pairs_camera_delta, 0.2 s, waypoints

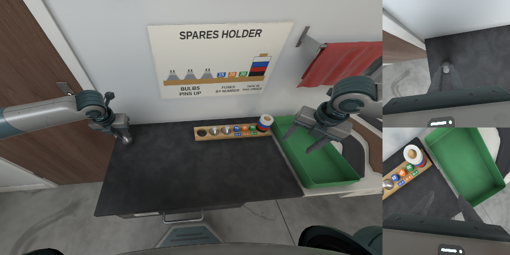R 408 64 567, 9 55 83, 80 46 -39, 78. L -312 38 686, -2 42 91, 100 -6 5, 21. Base. Head -4 50. Camera 1423, 0 -64 -77

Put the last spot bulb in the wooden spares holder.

R: position x=+0 y=+0 z=+0 | L: position x=+26 y=-11 z=-7 grip=-3
